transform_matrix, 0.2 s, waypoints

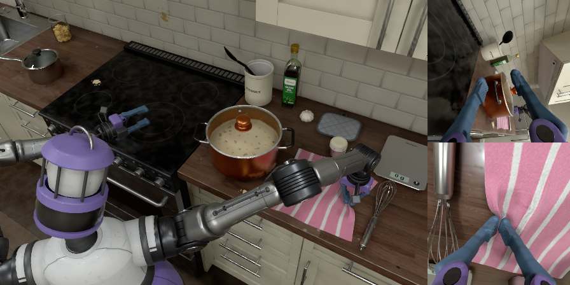R 122 -797 15, 0 0 -100, 71 70 0, 2. L 542 -183 187, 40 -91 -9, -5 -11 99, 46. Camera -495 -273 1056, 69 -10 -72, -22 -97 -7
right matrix: -0.703 0.711 0.001 0.122 0.711 0.703 0.003 -0.797 0.001 0.002 -1.000 0.015; gripper: 0.002
left matrix: 0.916 -0.046 0.399 0.542 0.392 -0.115 -0.913 -0.183 0.088 0.992 -0.087 0.187; gripper: 0.046

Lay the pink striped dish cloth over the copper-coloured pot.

right matrix: -0.703 0.711 0.002 0.139 0.711 0.703 0.002 -0.781 0.000 0.003 -1.000 0.052; gripper: 0.000
left matrix: 0.916 -0.046 0.398 0.543 0.390 -0.115 -0.913 -0.182 0.087 0.992 -0.087 0.187
